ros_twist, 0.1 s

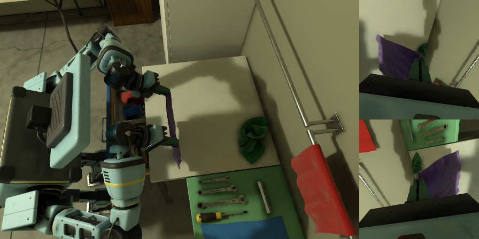R 581 -109 417, 75 0 -66, -66 -1 -75, 3. L 580 104 416, 74 0 -67, 67 0 74, 3. Base. Camera 558 -415 1212, 6 44 -90, 99 -16 -1

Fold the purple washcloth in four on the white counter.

right_twist: {linear: {x: -0.009, y: 0.010, z: -0.030}, angular: {x: 0.00, y: 0.08, z: 0.00}}
right_gripper: {position: 0.004}
left_twist: {linear: {x: -0.009, y: 0.008, z: -0.020}, angular: {x: 0.00, y: 0.08, z: 0.09}}
left_gripper: {position: 0.005}
cmd_vel: {linear: {x: 0.000, y: 0.000}, angular: {z: 0.00}}
